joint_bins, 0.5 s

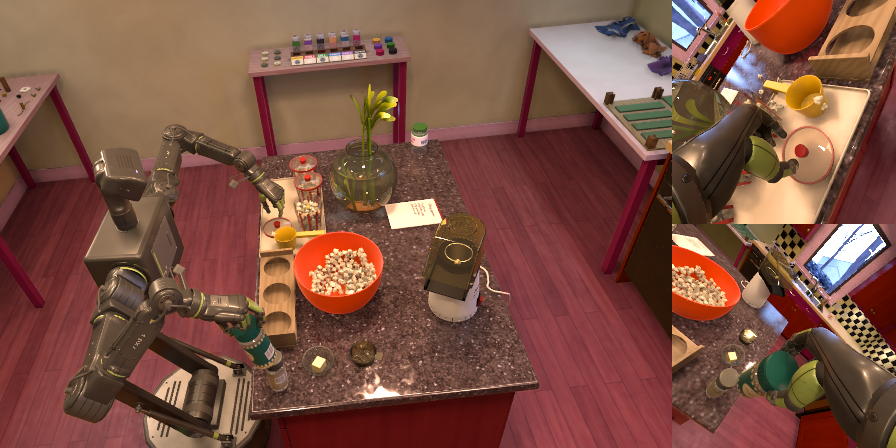R joints 126 84 -83 115 94 -81 18, 408 -362 1250, 21 0 -98, 95 25 20, 57, tips 15 10 124, 23 82 126, 6 82 126, -10 43 56, -22 41 51. L joints 48 98 -55 123 93 -45 -4, 379 360 997, 0 1 -100, -87 50 1, 22, tips 15 -21 124, 15 -73 125, 6 -43 74, -10 -40 66, -21 -39 59. Torso joints 450. Base. Camera 699 -1150 2267, -5 75 -66, 100 0 -7

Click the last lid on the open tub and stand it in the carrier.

128 128 128 128 128 128 128 110 128 128 128 128 128 128 128 128 128 128 128 128 128 128 128 114 122 113 125 107 151 133 60 128 128 128 128 128 128 128 128 128 128 128 128 128 128 128 128 128 128 128
